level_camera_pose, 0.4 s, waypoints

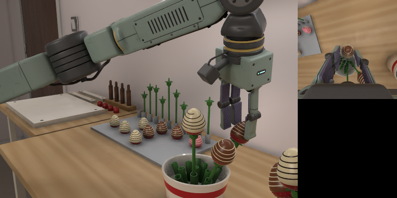R 172 178 520, 11 96 25, 44 18 -88, 39. Base. Camera 358, 0 24 97, 100 1 0
R543545380511596525544518412039 B500500500

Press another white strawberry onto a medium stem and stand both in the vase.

R543544380511596525544518412050
